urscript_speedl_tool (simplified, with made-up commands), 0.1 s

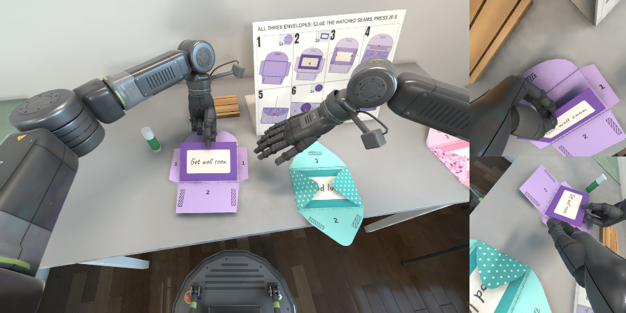R 166 425 271, 17 98 0, -98 17 2, 30, tips 56 103 75, 27 144 97, 4 153 102, -18 145 97, -40 123 85. L -76 448 325, 0 48 -88, -2 -88 -48, 0, tips 15 -38 124, 24 -52 125, 6 -52 125, -11 -43 56, -22 -42 51. Base. Head 0 49. Camera 493, 0 85 53, 100 0 0

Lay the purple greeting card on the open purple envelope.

right: speedl(in_tool([0.000, 0.000, 0.000, 0.00, 0.00, 0.00]), a=5)
right: rq_move(175)
right: set_thumb([0.000, 0.000, 0.000])
right: set_index([0.000, 0.000, 0.000])
right: set_middle([0.000, 0.000, 0.000])
right: set_ring([0.000, 0.000, 0.000])
right: set_little([0.000, 0.000, 0.000])
left: speedl(in_tool([0.000, 0.000, 0.000, 0.00, 0.00, 0.00]), a=5)
left: rq_move(248)
left: set_thumb([0.000, 0.000, 0.000])
left: set_index([0.002, -0.012, 0.001])
left: set_middle([0.000, -0.012, 0.002])
left: set_ring([0.000, 0.000, 0.000])
left: set_little([0.000, 0.000, 0.000])
set_base([0.000, 0.000, 0.00])
set_head([0.00, 0.00])
